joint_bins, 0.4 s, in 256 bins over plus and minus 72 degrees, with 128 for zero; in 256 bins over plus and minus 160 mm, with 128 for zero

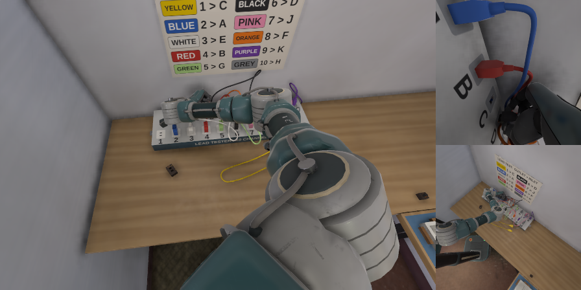R joints 47 44 -71 74 7 -94 62, 541 -440 63, -36 -61 -70, 79 -61 12, 4, tips 10 35 123, 16 65 126, 7 44 67, -10 41 59, -22 40 53. Torso joints 789. Base. Head -45 57. Camera 103 -54 696, 38 -38 -84, -71 -71 0

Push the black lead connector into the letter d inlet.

129 137 133 138 141 135 129 42 129 121 130 127 134 129 128 128 130 128 128 128 128 127 130 128 128 128 128 128 128
